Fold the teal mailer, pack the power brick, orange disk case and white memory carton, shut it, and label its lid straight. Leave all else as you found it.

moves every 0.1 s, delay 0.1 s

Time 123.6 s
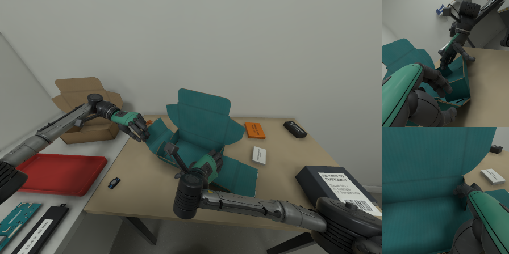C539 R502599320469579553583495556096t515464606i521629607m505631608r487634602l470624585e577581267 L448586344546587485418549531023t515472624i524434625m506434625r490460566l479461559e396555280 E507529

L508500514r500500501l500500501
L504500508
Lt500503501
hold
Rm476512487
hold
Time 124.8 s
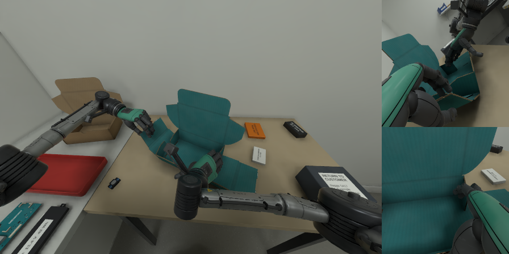C539 R502600321469579553583495556096t515464606i521629607m505630608r487634603l470624585e578575271 L451586349547587485418549531026t515474624i524433625m506432625r490460566l479461560e402555286 E507529

Re506470515
R500503502e504469514 L501500501
Re504476510
hold
Rm476512487
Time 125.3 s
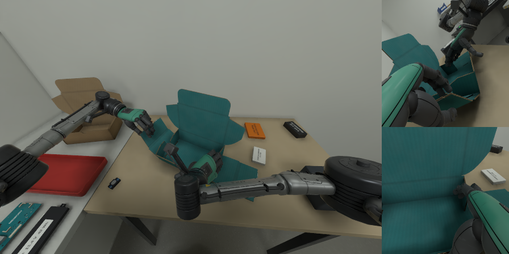C539 R502600321469579553583495555096t515464606i521629607m505630609r487633603l470624585e579560280 L451586349547587485418549531026t515474624i524433625m506432625r490460566l479461560e403555286 E507529

hold
hold
Lt500495500i500503500m500504500
Lt500494500i500504500m500505500
Li500504500
Lt500496500i500504500m500505500
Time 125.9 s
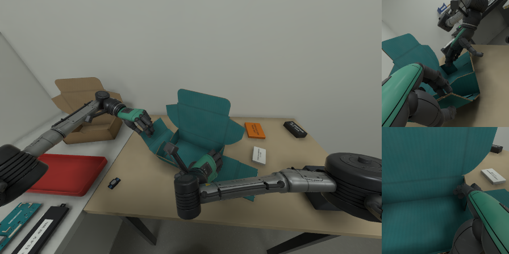C539 R502600320469579553583495555096t515464606i521629607m505630609r487634603l470624585e579559280 L451586349547587485418549531019t515469624i524436625m506436625r490460566l479461560e402555286 E507529

Lt500496500i500504500m500505500
Lt500496500i500505500m500505500
Lt500496500i500505500m500505500
Lt500496500i500505500m500505500
Lt500495500i500505500m500505500
